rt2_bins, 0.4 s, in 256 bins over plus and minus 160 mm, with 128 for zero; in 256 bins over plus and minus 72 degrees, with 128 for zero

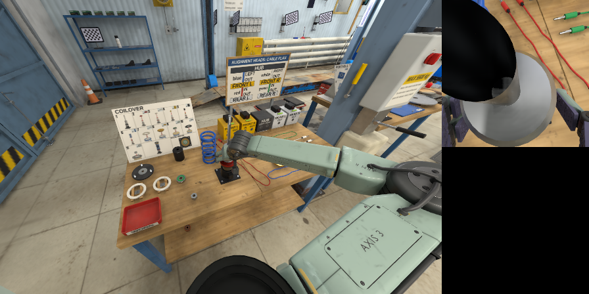R 722 141 121, 49 29 -82, 43 -90 -7, 91. Base. Head 17 41. Camera 237 25 623, 72 22 -66, 30 -96 0

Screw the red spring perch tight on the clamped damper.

0 128 128 128 129 128 161 114 128 128 128 128 128
